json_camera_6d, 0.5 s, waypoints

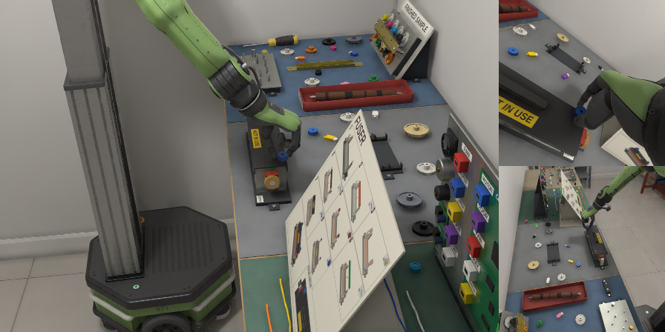R 75 -29 1439, 6 84 54, 100 -9 3, 9, tips 13 28 125, 19 61 125, 7 44 70, -10 41 62. Base. Camera 843, -6 -84 -53
{"arm": {"position": [0.075, -0.029, 1.439], "rotation": [-0.077, -0.534, 0.842, 0.995, -0.092, 0.033], "gripper": 0.009, "thumb": [0.013, 0.028, 0.125], "index": [0.019, 0.061, 0.125], "middle": [0.007, 0.044, 0.070], "ring": [-0.010, 0.041, 0.062]}, "base": [0.000, 0.000, 0.000]}

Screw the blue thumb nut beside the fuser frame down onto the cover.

{"arm": {"position": [0.074, -0.030, 1.439], "rotation": [-0.077, -0.534, 0.842, 0.995, -0.091, 0.033], "gripper": 0.016, "thumb": [0.015, 0.024, 0.124], "index": [0.018, 0.067, 0.125], "middle": [0.007, 0.044, 0.069], "ring": [-0.010, 0.041, 0.061]}, "base": [0.000, 0.000, 0.000]}
